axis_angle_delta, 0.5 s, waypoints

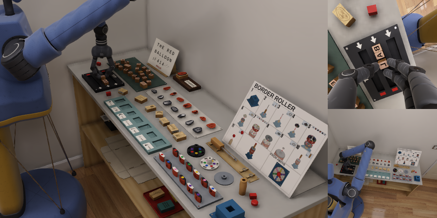R 470 112 49, -3 -2 -100, -97 26 3, 13, tips 0 -19 176, 15 20 178, -15 14 176. Base. Camera 147 -1937 1065, 27 81 -52, 95 -32 0

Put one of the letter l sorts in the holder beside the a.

position: 0.1 -0.3 -1.0; rotation: -0.83 0.24 -0.50 0.4; gripper: 0.1; thumb: 0.0 0.6 -0.2; index: 0.0 -0.9 -0.3; middle: 0.0 0.1 -0.1
base: 0.0 0.0 0.0
